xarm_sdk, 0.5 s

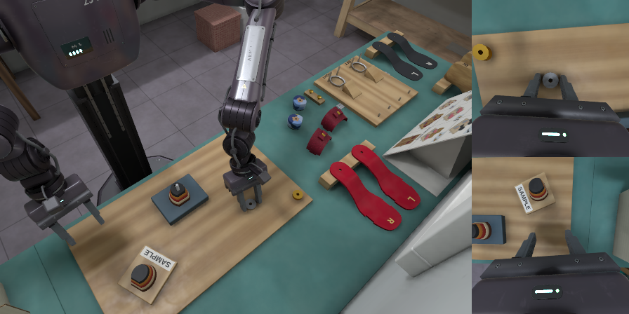R 436 -234 142, 36 3 -93, 9 -100 0, 60. L 581 143 25, 35 -6 -93, -17 -99 0, 40. Base. Camera 852 -157 796, -44 39 -81, 64 77 2
right.set_servo_cartesian([436.1, -234.1, 142.0, -179.9, -21.0, 5.3])
right.set_gripper_position(461)
left.set_servo_cartesian([581.0, 143.2, 25.0, -179.8, -21.0, -9.9])
left.set_gripper_position(306)
base.move(0.0, 0.0, 0.0)

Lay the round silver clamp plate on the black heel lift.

right.set_servo_cartesian([436.2, -234.2, 141.9, -180.0, -21.0, 5.3])
left.set_servo_cartesian([581.1, 142.9, 33.7, -179.8, -21.1, -9.9])
left.set_gripper_position(168)
base.move(-0.1, -0.2, 0.0)
